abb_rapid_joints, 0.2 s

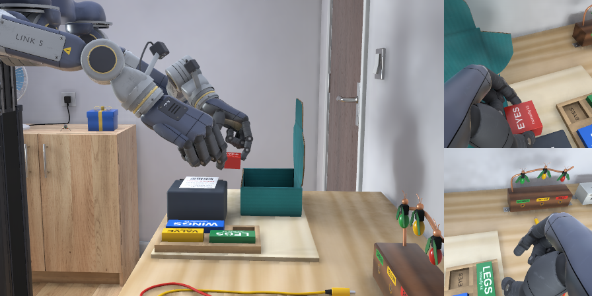R joints 100 96 -104 111 82 -27 57, 455 -382 181, 27 46 -85, 87 -50 0, 19, tips 15 23 124, 15 70 125, 6 44 74, -10 40 66, -21 39 60. L joints 8 60 -76 94 27 -71 92, 488 -140 151, 1 -51 -86, -100 -2 0, 23, tips 15 -21 124, 15 -72 125, 6 -45 62, -10 -43 56, -22 -42 51. Torso joints 573. Base. Camera 524 -1268 347, -5 99 -16, 100 5 0
T_ROB_R: MoveAbsJ [99.7,95.9,-104.2,110.7,82.1,-27.3,56.8], vmax, fine, tool0;
T_ROB_R: g_MoveTo 19.1;
T_ROB_R: Set_thumb [14.8,22.9,123.9];
T_ROB_R: Set_index [15.3,70.3,125.3];
T_ROB_R: Set_middle [6.3,43.6,74.2];
T_ROB_R: Set_ring [-10.1,40.3,65.7];
T_ROB_R: Set_little [-21.2,39.4,59.7];
T_ROB_L: MoveAbsJ [7.8,60.5,-76.4,94.4,26.8,-71.2,92.4], vmax, fine, tool0;
T_ROB_L: g_MoveTo 22.7;
T_ROB_L: Set_thumb [15.1,-20.7,124.0];
T_ROB_L: Set_index [14.6,-72.1,125.1];
T_ROB_L: Set_middle [6.1,-44.8,62.5];
T_ROB_L: Set_ring [-10.0,-43.0,55.8];
T_ROB_L: Set_little [-21.7,-41.7,50.7];
Set_torso [573.0];
Set_base [0.0,0.0,0.0];

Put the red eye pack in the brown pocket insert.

T_ROB_R: MoveAbsJ [99.7,96.0,-104.2,110.7,82.1,-27.2,56.8], vmax, fine, tool0;
T_ROB_R: g_MoveTo 18.9;
T_ROB_R: Set_thumb [14.9,23.7,123.9];
T_ROB_R: Set_index [15.2,70.0,125.2];
T_ROB_R: Set_middle [6.1,43.8,73.7];
T_ROB_R: Set_ring [-10.2,40.4,65.9];
T_ROB_R: Set_little [-21.5,39.4,58.9];
T_ROB_L: MoveAbsJ [-4.0,64.4,-74.0,82.7,27.2,-70.9,94.3], vmax, fine, tool0;
T_ROB_L: g_MoveTo 7.9;
T_ROB_L: Set_thumb [16.1,-33.7,122.0];
T_ROB_L: Set_index [16.4,-58.3,122.2];
T_ROB_L: Set_middle [6.1,-44.6,63.1];
T_ROB_L: Set_ring [-10.1,-43.3,55.6];
T_ROB_L: Set_little [-21.2,-41.3,51.1];
Set_base [0.0,-0.1,0.0];
